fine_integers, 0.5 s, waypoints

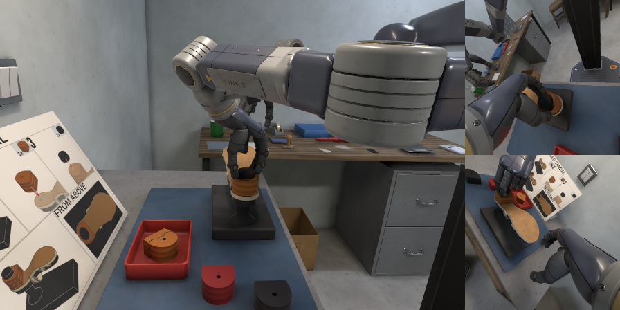R 406 -287 1079, 0 0 -100, 88 48 0, 66, tips 15 6 124, 24 87 125, 6 87 125, -10 40 66, -21 39 60. L 463 -27 1036, 1 1 -100, 78 62 1, 42, tips 14 -19 124, 23 -76 125, 6 -76 125, -10 -42 59, -22 -41 53. Base. Camera 538 547 1252, -8 -95 -31, -100 7 4
40551,-28736,107881,-15977,-27003,-18,6571,1512,633,12441,2373,8704,12518,644,8703,12515,-989,4000,6597,-2140,3875,5981,46257,-2700,103555,13640,28243,173,4202,1423,-1889,12410,2347,-7578,12505,594,-7604,12513,-970,-4160,5870,-2165,-4063,5285,0,0,0

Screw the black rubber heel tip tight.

40522,-28675,107935,-15974,-26997,-15,6596,1520,571,12440,2369,8742,12516,640,8668,12515,-992,4005,6593,-2117,3870,5988,46124,-2665,103650,-1929,31368,34,4262,1522,-1789,12410,2325,-7562,12555,594,-7589,12492,-965,-4022,6499,-2145,-3967,5789,-18,-4,2
